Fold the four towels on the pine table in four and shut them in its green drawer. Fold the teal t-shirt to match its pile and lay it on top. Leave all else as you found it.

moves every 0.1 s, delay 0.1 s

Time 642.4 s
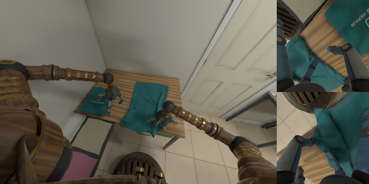C549 R549704332500600500503500600049t500465679i646500657m500534679r363500665e633637271 L445674371500600499402500520050t500535679i646500658m500465679r356500660e359561330 E511549

L501499499
Rr495500496
Rm500502500r495500496
Rr495500496
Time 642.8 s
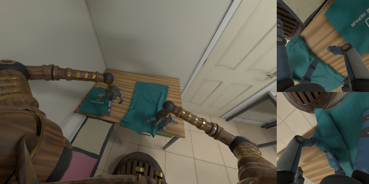C549 R549704332500600500503500600050t500465679i646500657m500534679r359500662e633637271 L446674371500600499402500520050t500535679i646500658m500465679r356500660e360561330 E511549

Rr495500496
Rt500505500m500495500
Rm500495500
Rt500505500m500495500
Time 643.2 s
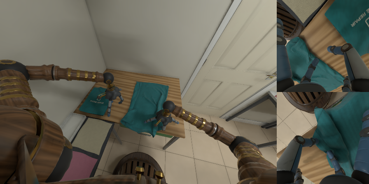C549 R549704332501600500503500600044t500469679i646500657m500532679r356500659e633637271 L446674371500600499402500520050t500535679i646500658m500465679r356500660e360561330 E511549

Rt500505500m500495500
Rt500505500m500495500
Rt500505500m500495500
Rt500505500m500495500
